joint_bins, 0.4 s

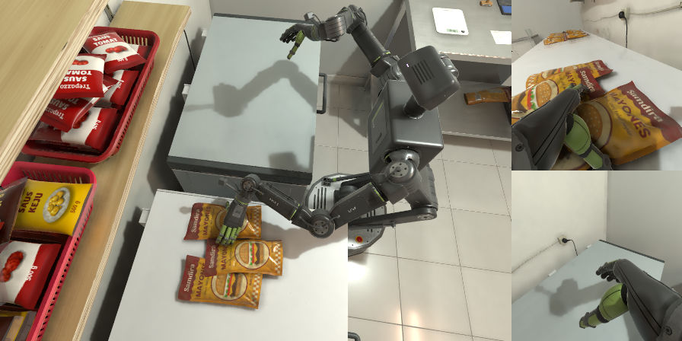R joints 108 55 -68 119 -118 115 -50, 481 -277 351, 59 22 -78, 35 -94 0, 88, tips 15 -5 125, 21 98 125, 4 98 125, -12 99 122, -28 99 105. L joints 54 30 -45 70 3 -92 117, 653 377 12, 47 8 -88, 0 -100 -9, 96, tips 15 37 105, 21 -130 107, 4 -130 108, -12 -131 104, -30 -124 84. Torso joints 373. Camera 456 716 1177, 7 -46 -89, -99 -14 -1

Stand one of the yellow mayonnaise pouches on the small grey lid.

128 128 128 127 128 128 128 235 128 128 128 128 128 128 128 128 128 128 128 128 128 128 128 129 127 126 127 125 127 128 255 128 128 128 128 142 138 128 141 138 128 140 137 129 138 137 128
